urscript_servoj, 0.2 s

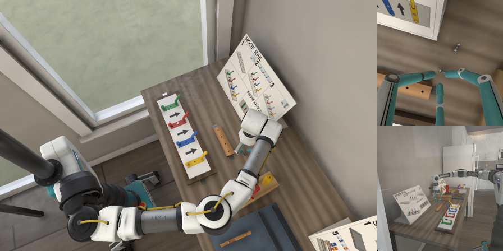R joints 100 33 -102 62 -82 84 -40, 690 -191 57, 0 0 -100, -38 -92 0, 22, tips 0 -17 200, 15 9 200, -15 8 200. Torso joints 278. Base. Camera 350 -448 1176, 15 40 -90, 85 -51 -9
servoj([1.7489, 0.5731, -1.7765, 1.0749, -1.4368, 1.4592, -0.6919])
rq_move(223)
set_thumb([0.000, -0.017, 0.200])
set_index([0.015, 0.009, 0.200])
set_middle([-0.015, 0.008, 0.200])
set_torso([0.278])
set_base([0.000, 0.000, 0.0000])

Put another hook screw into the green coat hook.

servoj([1.7370, 0.5678, -1.7780, 1.0685, -1.4463, 1.4540, -0.8051])
